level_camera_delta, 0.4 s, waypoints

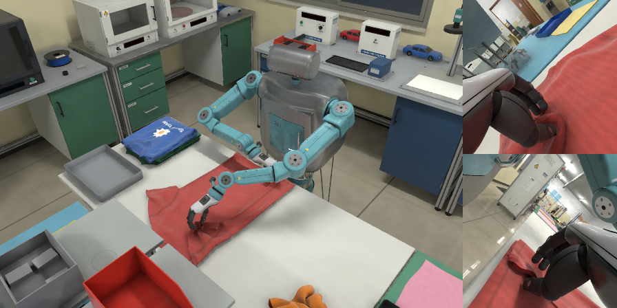R 154 1174 1358, 30 91 -29, 65 -42 -63, 25, tips 15 26 124, 22 66 125, 5 65 125. L -191 1164 1081, -20 97 -16, 76 26 60, 27, tips 15 -26 124, 21 -67 125, 4 -68 126. Base. Camera 1204, -3 60 80, 100 4 0

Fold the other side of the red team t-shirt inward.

R481495519500500500505t500499500i500503501m500505501 L480495521500500500504t500502500i500497501m500499499 B500500500
